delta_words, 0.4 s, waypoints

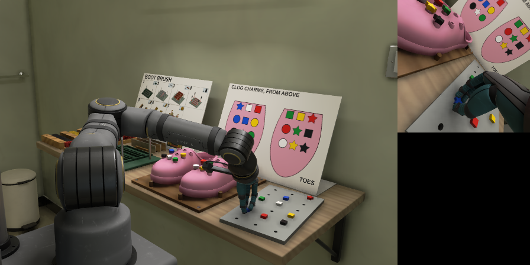R 133 407 854, 0 100 0, 52 0 86, 10, tips 12 27 105, 20 49 106, 5 49 105. Base. Camera 420, 1 24 97, 100 -3 0

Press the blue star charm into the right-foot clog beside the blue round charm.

R left 15 up 47 away 22 tipaway 0 close 10t501508498i499496499m500497499 B500500500
